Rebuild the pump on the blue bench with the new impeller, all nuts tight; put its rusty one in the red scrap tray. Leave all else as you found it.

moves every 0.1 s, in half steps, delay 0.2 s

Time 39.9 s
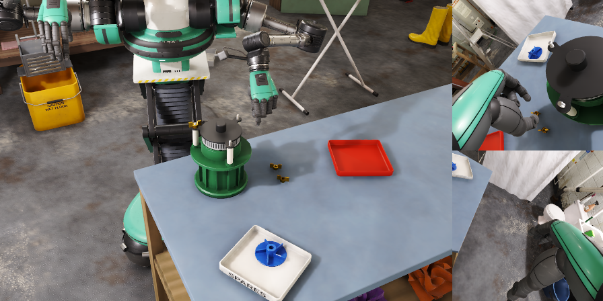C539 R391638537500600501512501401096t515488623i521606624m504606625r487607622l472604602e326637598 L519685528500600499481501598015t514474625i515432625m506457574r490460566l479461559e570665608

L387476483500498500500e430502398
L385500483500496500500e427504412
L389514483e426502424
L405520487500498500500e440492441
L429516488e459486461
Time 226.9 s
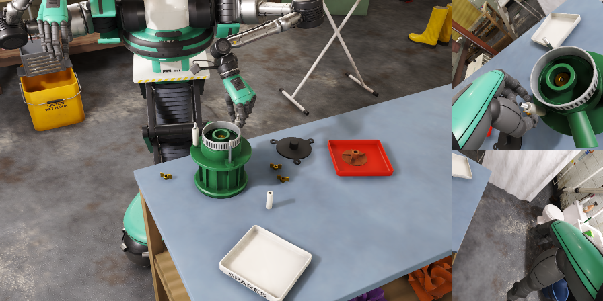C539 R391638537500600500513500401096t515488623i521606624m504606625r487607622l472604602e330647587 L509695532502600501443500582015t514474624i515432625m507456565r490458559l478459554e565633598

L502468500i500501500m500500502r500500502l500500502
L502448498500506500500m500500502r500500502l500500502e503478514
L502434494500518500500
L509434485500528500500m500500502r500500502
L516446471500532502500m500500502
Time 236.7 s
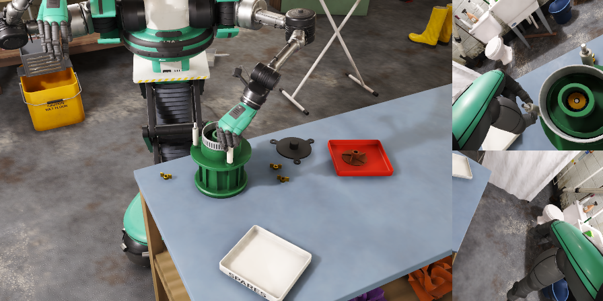C539 R391638537500600500513500401096t515488623i521606624m504606625r487607622l472604602e330647587 L504694499500600501581499559004t515468624i516441626m507455563r490458557l478458551e559642586

Lt501494499i501507498
Lt501500500i500501500
Lt500501500i500499500
Lt500502500i500499500
Lt500502500i500498500
Lt500503500i499498500
Lt500506500i499492499m500502503r500502502l501502502
Lt501504500i500493499m500503505r500502506l500501503
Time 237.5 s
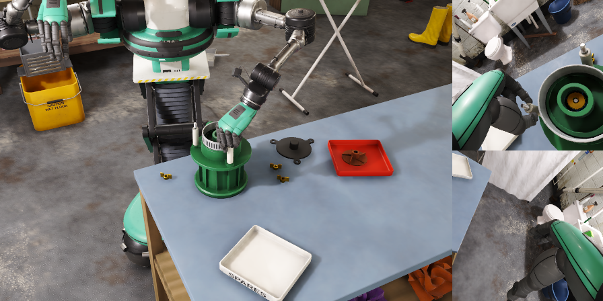C539 R391638537500600500513500401096t515488623i521606624m504606625r487607622l472604602e330647587 L504694499500600501581499559009t514471624i515439626m507455563r490458557l478458551e559642587

Lt501502500i500495500m500501507l501502505
Ll500501504
L500488500m500500503r500500502
L500468500m500500502r500500502l500500502
L504448504500496500500m500500502r500500502
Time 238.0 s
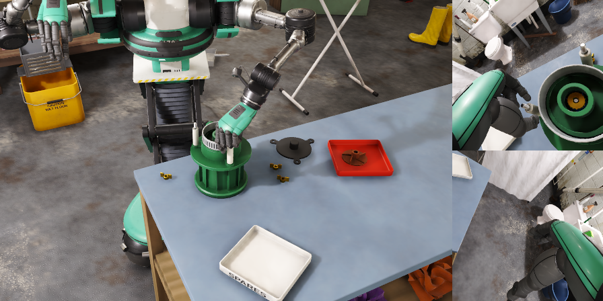C539 R391638537500600500513500401096t515488623i521606624m504606625r487607622l472604602e330647587 L504693499500600501581499559015t515475624i515431626m507457570r490460563l478460556e559642587

L507438509502492500500m500500502r500500502l500500502
L520448524500486500500m499500502r500500502
L537472543500484500500m499499502
L556502560500480500500l501500501e551498572
L569526572500476500500m500499501e553502588
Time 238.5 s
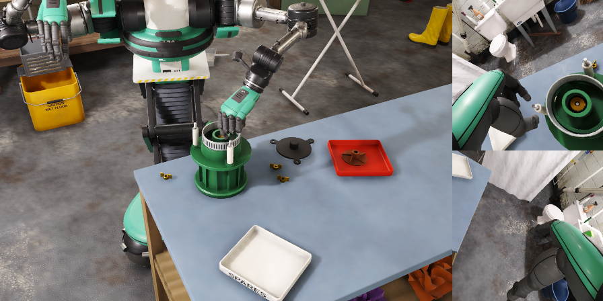C539 R391638537501600500513500401096t515488623i521606624m504606625r487607622l472604602e330647587 L508682503500600501575499566015t515475624i515431626m506457573r490460566l478460559e563638592

L572544578500474500500l501501501e551516596
L570552580500474500500e544524600
L568562577502474500500e535528597
L569560574500474500500
L569560574500474500500
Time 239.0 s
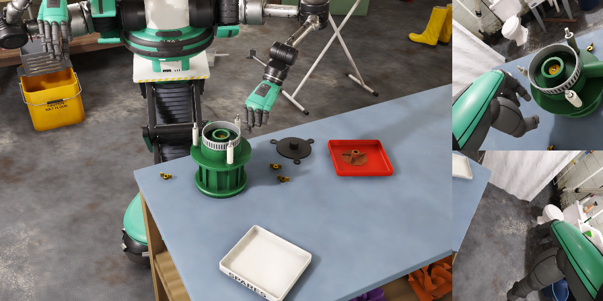C539 R391638537500600500513500401096t515488623i521606624m504606625r487607622l472604602e330647587 L525693522500600501559500581015t515475624i515431626m506457574r490460566l479461560e575642616

L566564575502474498500
L565566573502472500500
L565566571500472500500
L567566573500474500500
L567566573500474498500
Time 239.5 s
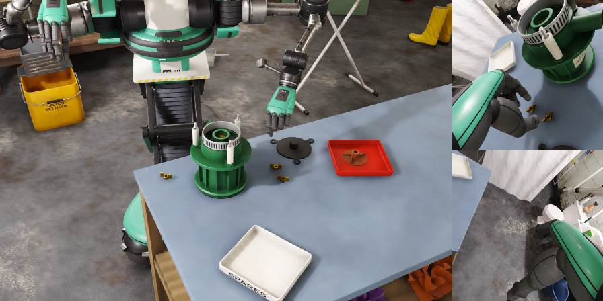C539 R391638537500600500513500401096t515488623i521606624m504606625r487607622l472604602e330647587 L542709540499600500538500592015t515475624i515431626m506457574r490460566l479461560e577649641

L565564571500474498500
L561562569500474500500
L554554558500478500500e484506557
L541540543502484500500e487510539
L524524526500490498500e490504523
